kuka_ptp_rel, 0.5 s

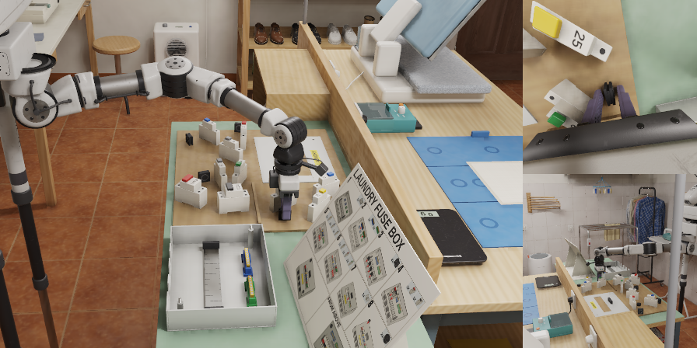R joints -18 97 103 67 79 80 -44, 864 -155 35, 1 0 -100, -4 -100 0, 26. Torso joints 652. Base. Camera 641 -1419 881, 11 86 -50, 99 -10 4

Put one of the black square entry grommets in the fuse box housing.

PTP_REL {A1 -0.12, A2 0.71, A3 -0.44, A4 0.13, A5 -0.44, A6 0.65, A7 0.12}
GRIP(0.0)
